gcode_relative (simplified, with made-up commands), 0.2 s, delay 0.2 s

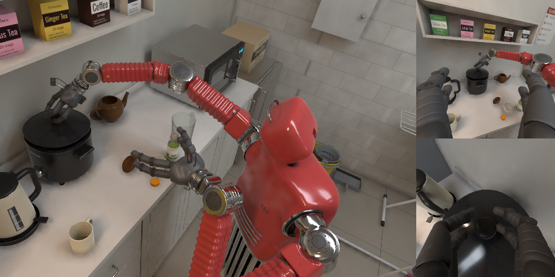R 749 -522 283, 67 2 -74, 3 -100 0, 27, tips 18 -22 147, 18 22 147, -18 26 147, -18 -26 147. L 425 -57 502, 46 -89 -8, -88 -46 7, 126, tips 18 74 147, 18 -74 147, -18 -74 147, -18 74 147. Camera 564 553 1080, -31 -70 -64, -95 28 16

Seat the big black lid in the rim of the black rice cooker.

T1 G91 G1 X0.0 Y-0.5 Z-9.9 A0.0 B0.0 C0.0 S27.8
